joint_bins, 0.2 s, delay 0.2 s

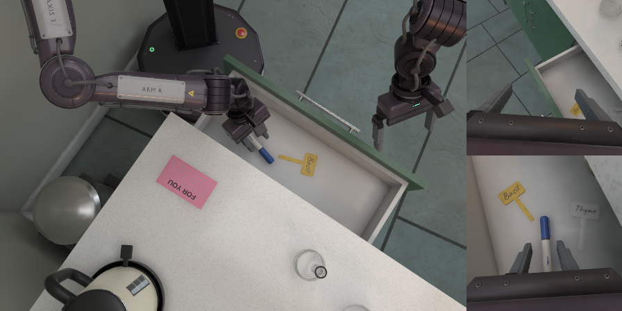R joints 68 8 -107 85 -41 -40 -57, 468 110 810, 43 26 -86, 50 -86 -1, 42. L joints 63 79 -62 109 -63 -25 -59, 551 401 1025, 56 10 -82, 18 -98 0, 110. Torso joints 779. Camera 651 7 1913, -14 3 -99, 19 98 0

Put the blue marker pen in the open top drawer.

138 128 148 144 91 128 152 98 128 128 128 128 128 128 128 255 128
